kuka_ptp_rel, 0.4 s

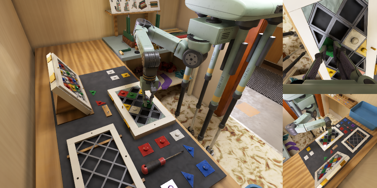R joints 64 104 -84 138 -76 83 -1, 540 38 68, 0 1 -100, 96 -27 0, 20. Torso joints 618. Base. Camera 887 592 622, -38 -69 -61, -89 46 3

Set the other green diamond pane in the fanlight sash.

PTP_REL {A1 -0.79, A2 0.05, A3 -1.22, A4 0.36, A5 -1.21, A6 -0.23, A7 0.50}
GRIP(0.0)
